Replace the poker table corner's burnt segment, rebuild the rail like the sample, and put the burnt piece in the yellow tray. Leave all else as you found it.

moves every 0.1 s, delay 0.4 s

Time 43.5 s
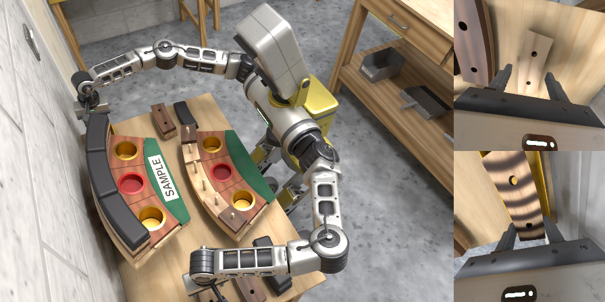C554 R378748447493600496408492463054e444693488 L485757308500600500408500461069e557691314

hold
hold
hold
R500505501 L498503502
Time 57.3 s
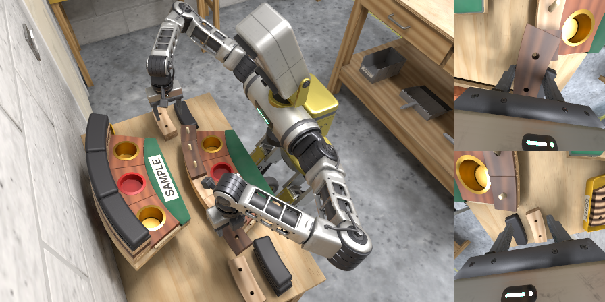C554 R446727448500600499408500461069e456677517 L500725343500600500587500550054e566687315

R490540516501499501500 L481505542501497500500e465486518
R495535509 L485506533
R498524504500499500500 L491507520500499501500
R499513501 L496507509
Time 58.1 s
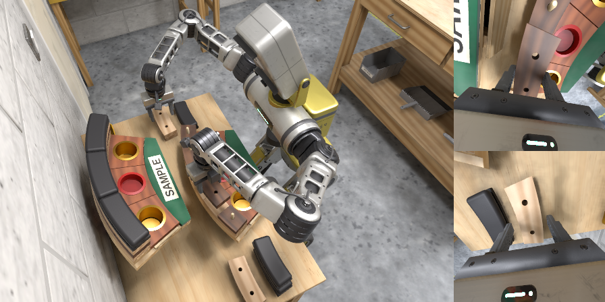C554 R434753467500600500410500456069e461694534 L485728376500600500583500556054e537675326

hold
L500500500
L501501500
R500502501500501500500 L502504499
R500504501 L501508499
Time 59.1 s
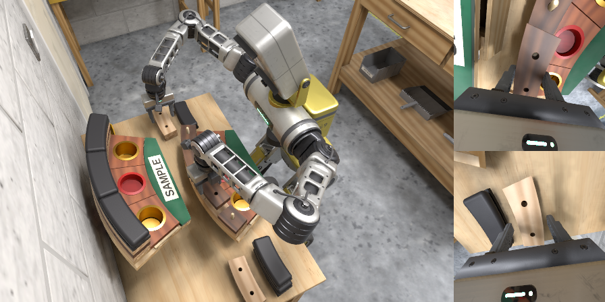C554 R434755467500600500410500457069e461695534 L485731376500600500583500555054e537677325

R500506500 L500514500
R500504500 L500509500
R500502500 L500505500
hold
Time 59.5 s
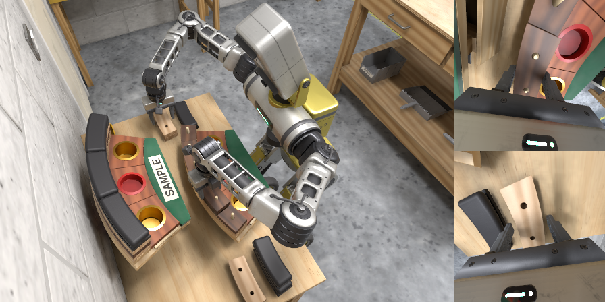C554 R434758467500600500410500457069e461696534 L485738376500600500583500556054e536680324

hold
R500500500500500500460 L500500500500500500515
R500500500500500500460
R500500500500500500460
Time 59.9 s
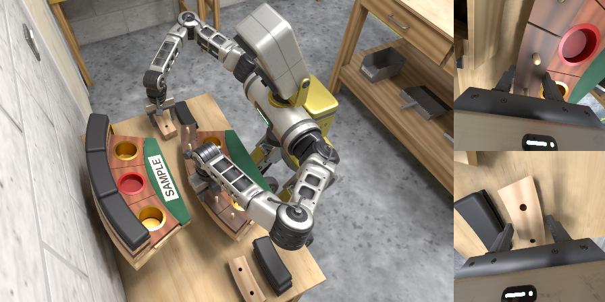C554 R434760467500600500410500457069e460696534 L485743376500600500583500555054e535682324

R500500500500500500490
R500499500500500500490 L500499500
R500496500500500500490 L500493500
R500489500 L500485499e503491502
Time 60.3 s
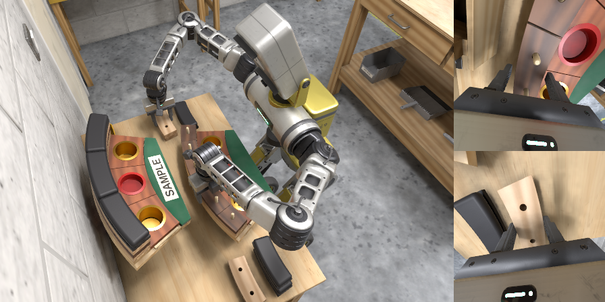C554 R434760467500600500410500457054e460696534 L485743376500600500583500555069e535682324

R501476499 L502475496e508487502
R502464496 L505467491
R506455489e499481492 L509467480500501500500
R510453482e496476486 L514473468500502500500
R514456474e493475480 L518484460500503499500
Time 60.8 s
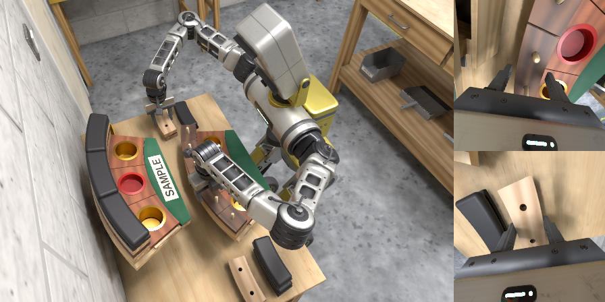C554 R434758467500600500410500457054e460696534 L485740376500600500583500555069e536680324

R518463467e491475474 L519492458500503499500
R521472460e490475468 L519499456500503500500
R524479456e490476464 L519502456500503500500
R525486455e491478461 L520505456
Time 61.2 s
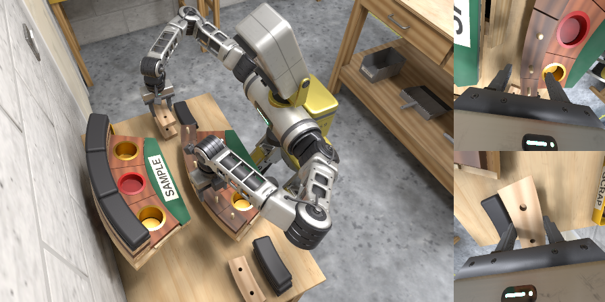C554 R437740463500600500410500457054e460688531 L489726368499600500584500554069e545677322

R525492454e493480458 L519507457499502500500
R526496453e495483456 L519512458499503500500
R527498452e497485454 L518516459499503500500
R526500452e499488452 L517521461500502500500
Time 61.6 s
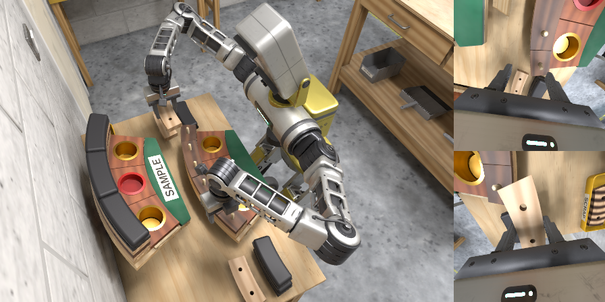C554 R446727446500600500410500457054e456677517 L497725349500600501586500550069e561684316

R526501453e501491451 L516527464500502500500
R526502453e505492451 L513534470500502499500
R526502453 L510538477499502499500
R524504456 L507538484499501500500
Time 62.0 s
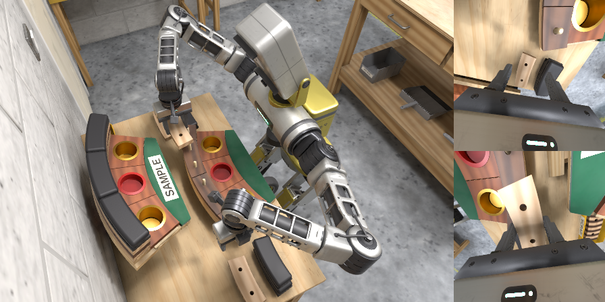C554 R457725426500600500410500457054e454670498 L506730330500600500588500547069e574693314

R521506461 L504535491
R515507473 L502526496
R509507484 L501516499
R503505494 L500508500
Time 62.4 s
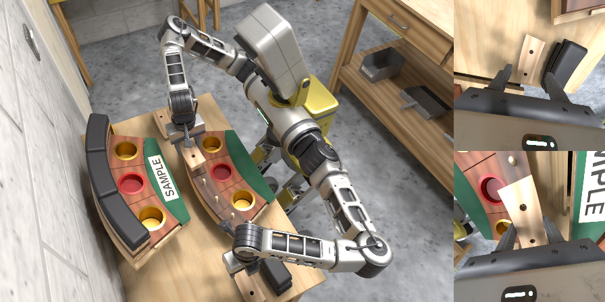C554 R469725405500600500410500457054e456666476 L512744317501600500590499544069e583700314

R500503498 L500504500
hold
R500500501
hold
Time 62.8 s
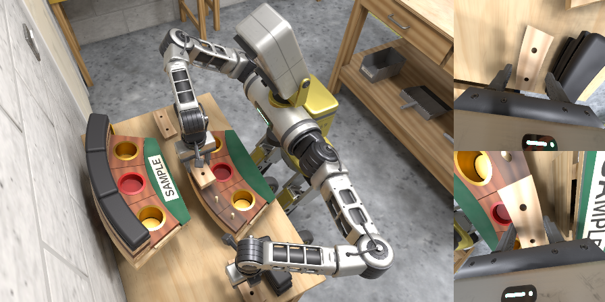C554 R476728393500600500410500457054e459667463 L513755315500600500590500544069e585704315

hold
R499502501 L500502500500501500500
R499505501 L500505500
R500509501 L500509500
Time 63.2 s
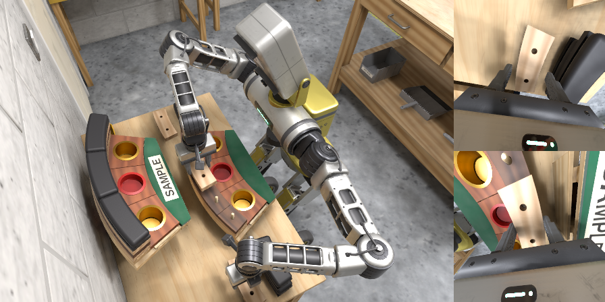C554 R476729392500600500410500457054e459668462 L513756315500600500590500544069e585704315

R500512501 L500512500
R500514500 L500514500
R500514500 L500513500
R501511500 L500510500
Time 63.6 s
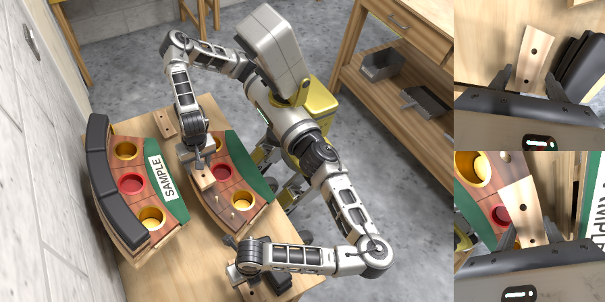C554 R476730393500600500410500457054e459668462 L513757315500600500590500543069e585704315

R500507500 L500507501
R500503500
L500501500
hold
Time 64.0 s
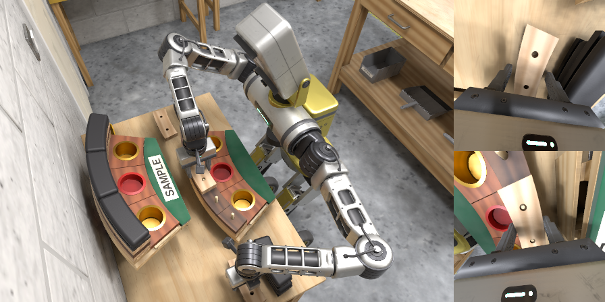C554 R476736393500600500410500457054e457670462 L513763315500600500590500543069e585705315

hold
R500500500500500500515 L500500500500500500460
L500500500500500500460
L500500500500500500460
L500500500500500500490
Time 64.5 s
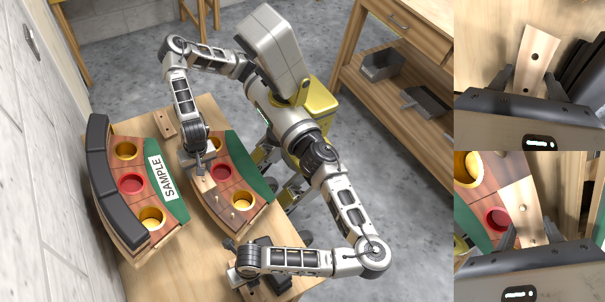C554 R476738393500600500410500457054e457671461 L513765315500600500590500543069e585705315

R500496500 L500497500500500500490
R500490500e504493502 L500493500500500500490
R496484507 L500486500
R489481520 L500478501
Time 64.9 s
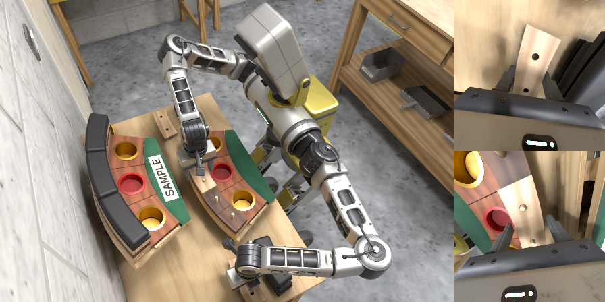C554 R476738393500600500410500457069e457671461 L513765315500600500590500543054e585705315

R482483533 L499470503
R477488541 L498464505500499500500
R475493545 L497461507
R475496546e494503549 L496461511500498500500e491486499
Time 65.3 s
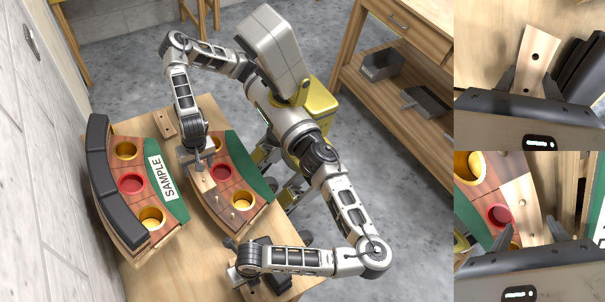C554 R474733395500600500410500457069e458669463 L513761315500600500590500543054e585705315

R475498546e498505548 L494463516500497500500
R475499545e500509547 L493466520500497500500
R475500545e502512546 L492471525500496499500
R475501545e504513545 L490474529500495499500
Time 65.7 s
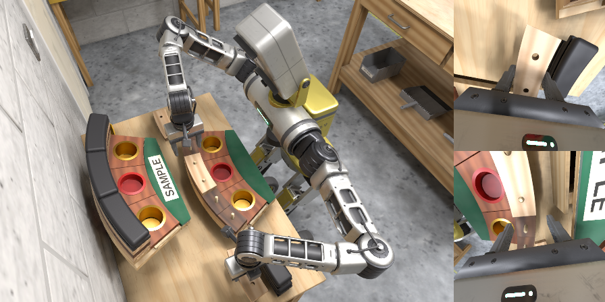C554 R464728413500600500410500457069e454668481 L512745317500600500590500545054e584703314

R475504546e506516543 L488479533500494500500
R475507545e508518541 L488485535501494500500
R475512544 L488490536501494500500
R476517542 L487494537500494500500
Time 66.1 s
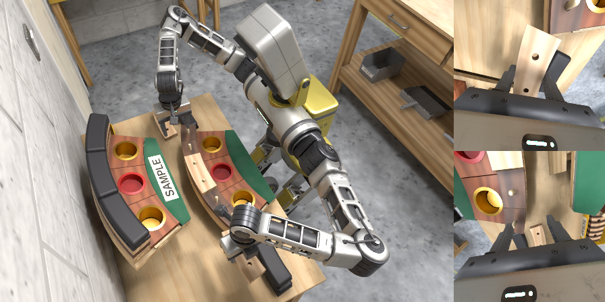C554 R453728432500600499410500457069e454672502 L509731327500600500587500550054e578696314

R479525539 L486497538500493500500
R481532534 L487500538500493500500e475483506
R486538526 L489503535500494501500e478485507
R491540517 L490506529501495501500e481490506
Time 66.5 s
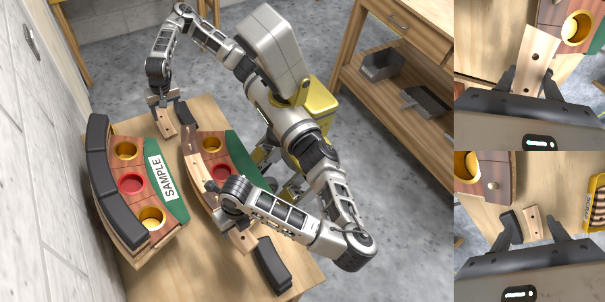C554 R443732452500600499410500456069e457680521 L504725342500600500582500557054e569689315

R495535509 L493508520501497500500e485495504
R498524503 L496508510e491498502
R499513501 L499506504500499500500
R500506500 L500504501
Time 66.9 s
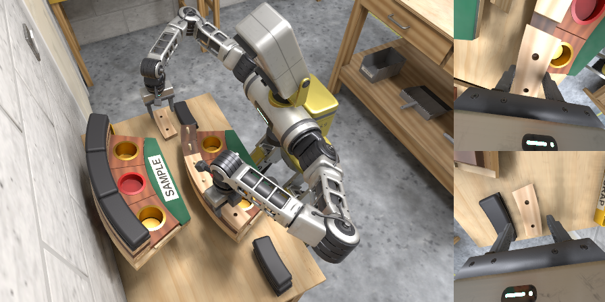C554 R435747465500600500410500457069e460690532 L498726358500600499576501565054e558682317

R500503500 L500502500
hold
hold
L500500500
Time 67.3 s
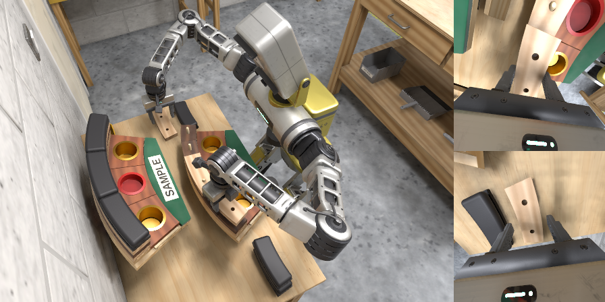C554 R434756467500600500410500456069e461694534 L497729362500600500574500567054e554680318

hold
R500501500500499500500 L500501499
R500503500 L500503498500501500500
R500507500 L500507499
R500511500 L501511500
R500513501 L501513500
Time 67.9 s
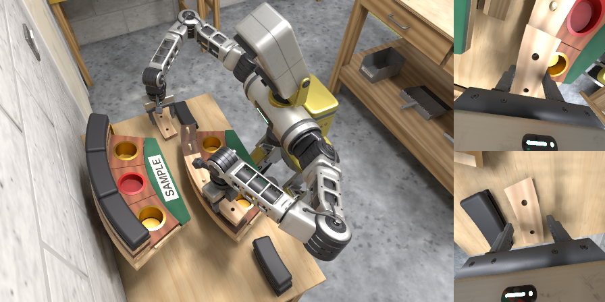C554 R434757467500600500410500456069e461694534 L497729362500600500574500567054e554681318

R500513501 L500514500
R500511500 L500513500
R500509500 L500509500
R500505500 L500505500
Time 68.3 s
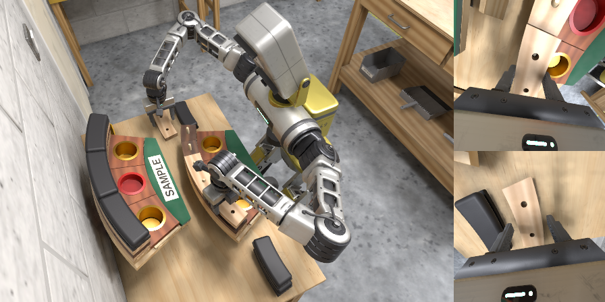C554 R434760467500600500410500456069e460695533 L497733362500600500575500566054e554682318

R500502500
hold
hold
R500500500500500500460 L500500500500500500515
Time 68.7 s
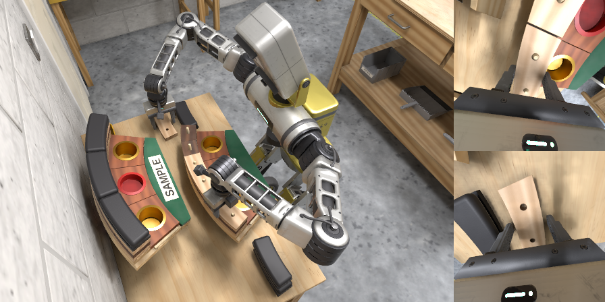C554 R434765467500600500410500456069e460697533 L497738362500600500575500566054e553685317

R500500500500500500460
R500500500500500500460
R500500500500500500490
R500499500500500500490 L500498500
R500495500500500500490 L500493500
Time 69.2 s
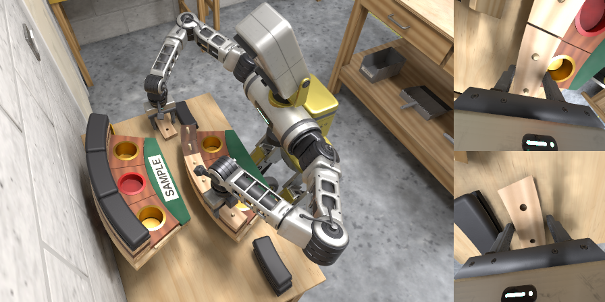C554 R434765467500600500410500456067e460697533 L497738362500600500575500566068e553685317

R500489500 L501487499
R501478499 L507484493500502500500
R502467497e503488501 L515485485500504500500
R505458494500501500500e502483497 L523490479500505500500
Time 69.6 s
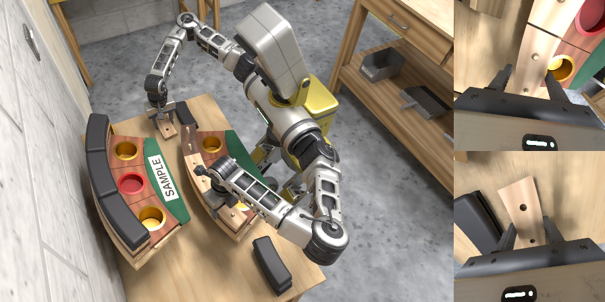C554 R434765467500600500410500456054e460697533 L497737361500600500575500566069e553685317

R507454490500502500500 L527495476500506500505
R511455484500503500500 L528499474500507500500
R516458479500504500500 L528501473500507500500
R521464473500506500500 L528503473500507499500
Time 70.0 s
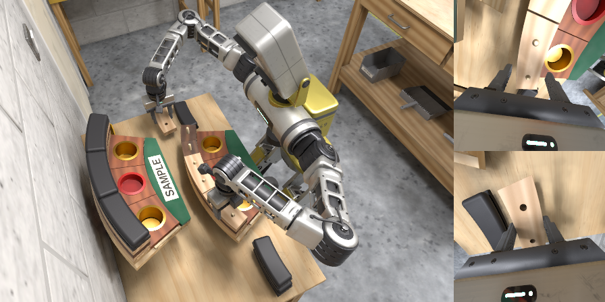C554 R435754466500600500410500456054e461694533 L501731357500600500577500563069e558684316

R524471469500507500500e494474475 L528505474500507499500
R526478465500507499500e494474471 L528508474500506500500
R528484463500507499500e494476468 L528511475499506500500
R529490461500508500500e494478465 L525516477499506500500
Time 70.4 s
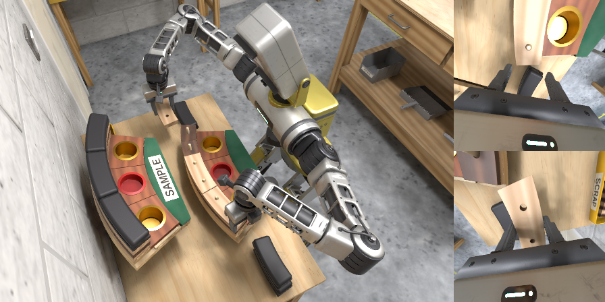C554 R441735459500600500408500461054e460686529 L513731346500600500583500555069e574692314

R529494461500508500500e496479464 L521520480500505499500
R527500464500508500500 L515522485500503499500
R523505470499507500500 L509521491500502500500
R515509481 L504516497
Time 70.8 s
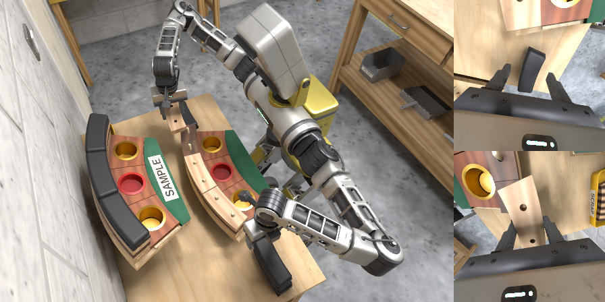C554 R452726443500600500404500471054e457675517 L525735335500600500588500547074e590702316

R507510491 L501510499
R502507497500501500500 L500506500
R500504500 L500503500
R500502500 L500501500
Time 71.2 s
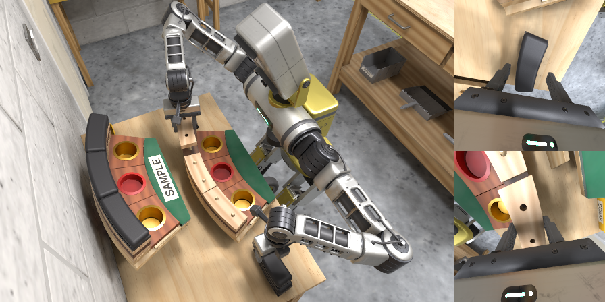C554 R463727429500600500402500482054e456668502 L531744329500600501590500543074e599710320

hold
hold
hold
R499502501 L500503500
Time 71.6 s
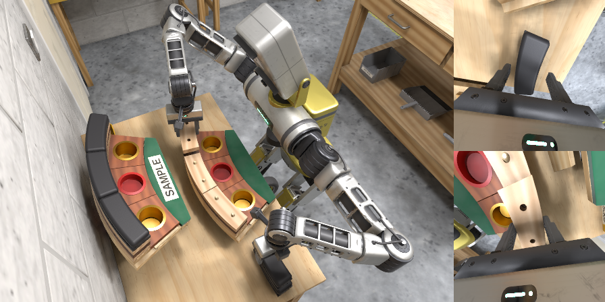C554 R464729428500600500401500483054e455668499 L531746329500600500590500543074e600711321

R499505502 L500506499500501500500
R500509502 L500511499
R500512501 L500514500
R500513500 L500516500
R500513500 L500516500
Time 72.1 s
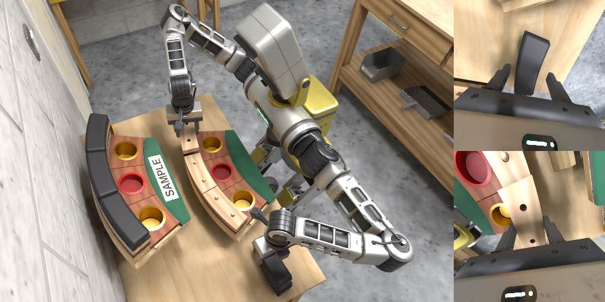C554 R464731428500600500401500483054e455669499 L531748329500600500591500542074e601711321

R500510500 L500512500
R500507500 L500507500
L500504500
hold
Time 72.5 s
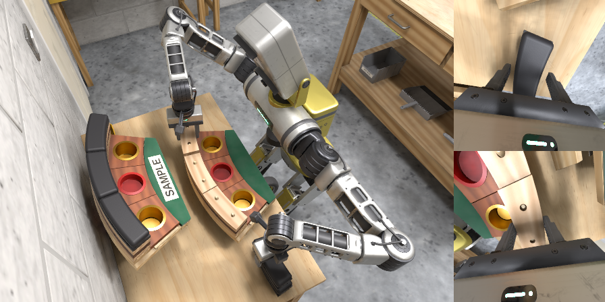C554 R464735428500600500401500483054e454670499 L531753329500600500591500542074e602711321

L500500500
hold
R500500500500500500515 L500500500500500500460
L500500500500500500460
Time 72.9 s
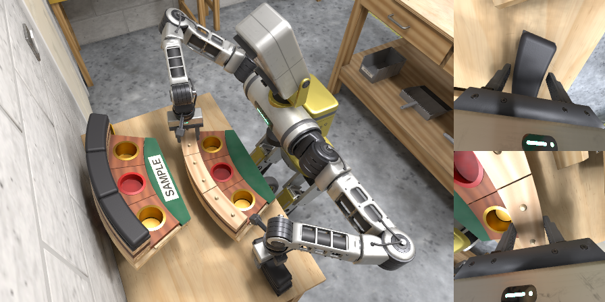C554 R464738428500600500401500483054e453672498 L531756329500600501591500542074e602712322

L500500500500500500460
L500500500500500500490
R500499500e502497500 L500499500500500500490
R500493500e503495501 L500495500500500500490
R500487501500499500500e504494503 L500489500
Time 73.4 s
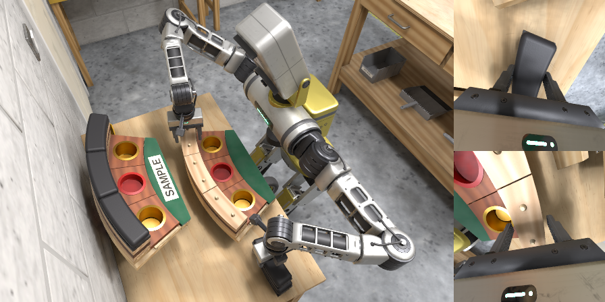C554 R464738428500600500401500483069e453672498 L531756329500600500591500542058e602712322

R499484508500498500500 L499477501
R497486517500497500500 L497464503
R495490526500496500500 L493455508
R495495531500495500505 L489453513
R494498533500494500500 L482457521
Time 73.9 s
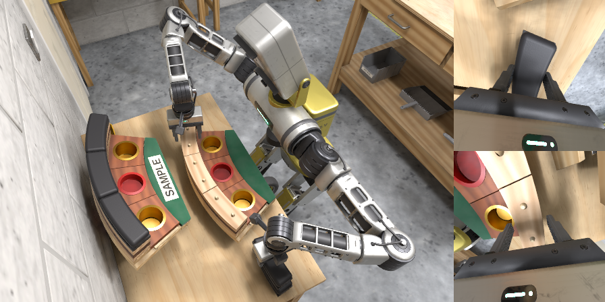C554 R464735428500600500402500482069e454670499 L531754329500600501591500542058e602712322

R494500533500494500500 L476464529e463467490
R494502533500494500500 L471476535e461462494
R494504534501494500500 L468486538e458463498
R495506533501494500500 L465495540
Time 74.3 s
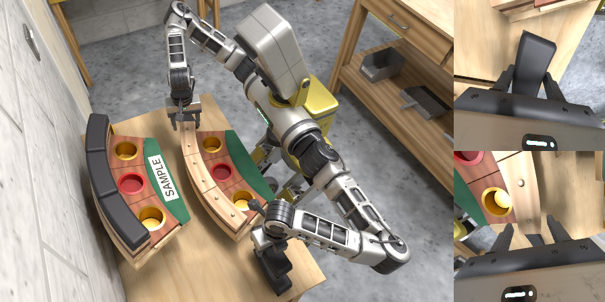C554 R462731438500600500403500477073e456672510 L528736332500600500591500542058e595706318

R495509532500494500500 L464499541
R494512531500494500500 L465501541
R494516529501495500500 L465501542
R496520526501496500500 L464502541e450478518
